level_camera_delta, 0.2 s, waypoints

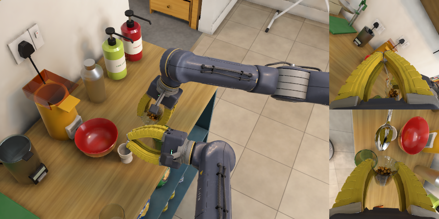R -45 813 608, -35 94 -6, -83 -28 48, 49. L -97 718 469, -95 6 31, 14 -81 57, 0. Camera 960, 0 78 62, 100 0 0

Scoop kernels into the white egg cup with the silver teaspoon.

R500500500500500500495 L500500501500500500499
